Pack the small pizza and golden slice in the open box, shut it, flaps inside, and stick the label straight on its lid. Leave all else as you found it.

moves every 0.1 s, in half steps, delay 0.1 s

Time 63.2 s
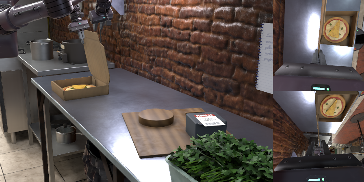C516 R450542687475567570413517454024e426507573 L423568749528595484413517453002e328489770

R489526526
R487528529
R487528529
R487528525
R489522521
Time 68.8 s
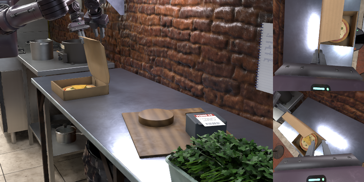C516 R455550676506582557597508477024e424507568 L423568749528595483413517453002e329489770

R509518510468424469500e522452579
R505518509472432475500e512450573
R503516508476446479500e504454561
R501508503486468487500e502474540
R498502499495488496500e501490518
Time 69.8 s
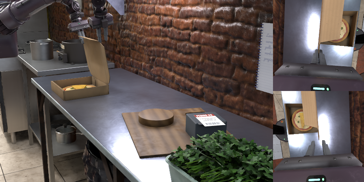C516 R458556679501595532587483546024e427493588 L423568749528595483413517453002e328489770

R498534510
R497536512
R496534509
R497528507
R498522506
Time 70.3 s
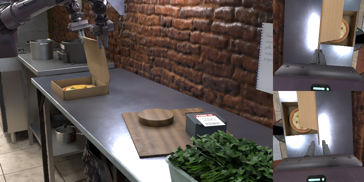C516 R458565682501595532587483546024e429496590 L423568749528595483413517453002e328489770

R498510504
R498502499
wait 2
R498498499500500500495
hold
R498498499500500500495
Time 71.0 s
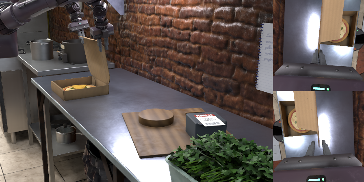C516 R458568683501595532587483546024e430497591 L423568749528595483413517453002e328489770

hold
R496500498500500500495
hold
hold
hold
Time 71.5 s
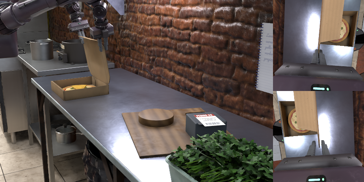C516 R457569683501595532587483546019e430497591 L423568749528595483413517453002e328489770

hold
R499498497500500500495
hold
R498498499500500500497
hold
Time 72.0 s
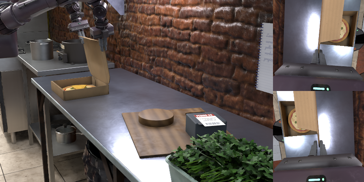C516 R458568683501595532587483546003e430497591 L423568749528595483413517453002e328489770

R496498498500500500497
hold
hold
R496498498500500500504
hold
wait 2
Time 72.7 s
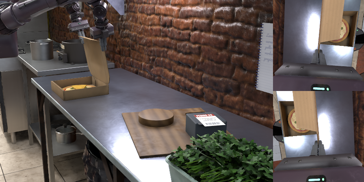C516 R458568683501595532587483546002e430497591 L423568749528595483413517453002e328489770

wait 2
R498498499 L500498500
R500498500 L502498501 B498500500
R504498502 L506498502 B496500500
R506498502 L507498503 B495500500
R509498504 L509498504 B493501500
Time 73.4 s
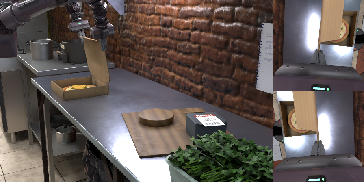C516 R458568683501595532587484546002e430497591 L423568749527595483413517453002e328489770

R513498506 L514498504 B491501500
R517498507 L517498507 B490501500
R518498508 L519498506 B489501501
R521498507 L523498508 B488501501
R522498510 L524498510 B486501500
